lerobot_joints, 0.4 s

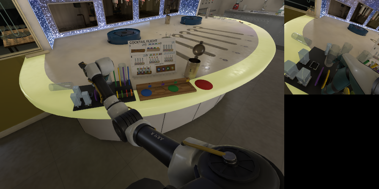R joints 56 -4 59 -3 -74 30, 718 -180 129, 11 29 -95, 93 -37 0, 62, tips 15 -5 125, 15 100 125, 6 44 74, -10 40 67, -21 39 60. Torso joints 405. Base. Head -35 41. Camera 66 -52 595, 60 -43 -67, -58 -81 1
{"j1.pos": 55.8, "j2.pos": -3.8, "j3.pos": 59.0, "j4.pos": -3.3, "j5.pos": -73.6, "j6.pos": 29.7, "grip.pos": 65, "thumb_x.pos": 14.8, "thumb_y.pos": -5.5, "thumb_z.pos": 124.5, "index_x.pos": 14.6, "index_y.pos": 99.6, "index_z.pos": 124.9, "middle_x.pos": 6.0, "middle_y.pos": 43.8, "middle_z.pos": 73.7, "ring_x.pos": -9.8, "ring_y.pos": 39.8, "ring_z.pos": 66.6, "little_x.pos": -21.5, "little_y.pos": 38.7, "little_z.pos": 59.7, "t1.pos": 405.3, "forward.pos": 0.0, "left.pos": 0.0, "turn_left.pos": 0.0, "pan.pos": -35.5, "tilt.pos": 41.4}

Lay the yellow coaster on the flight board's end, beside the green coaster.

{"j1.pos": 53.7, "j2.pos": -3.7, "j3.pos": 57.4, "j4.pos": -3.3, "j5.pos": -69.8, "j6.pos": 29.7, "grip.pos": 65, "thumb_x.pos": 14.6, "thumb_y.pos": -5.4, "thumb_z.pos": 124.6, "index_x.pos": 15.3, "index_y.pos": 99.4, "index_z.pos": 125.7, "middle_x.pos": 6.1, "middle_y.pos": 43.8, "middle_z.pos": 73.8, "ring_x.pos": -9.9, "ring_y.pos": 39.8, "ring_z.pos": 66.5, "little_x.pos": -21.3, "little_y.pos": 38.6, "little_z.pos": 59.7, "t1.pos": 405.3, "forward.pos": 0.0, "left.pos": 0.2, "turn_left.pos": 0.0, "pan.pos": -35.4, "tilt.pos": 41.3}
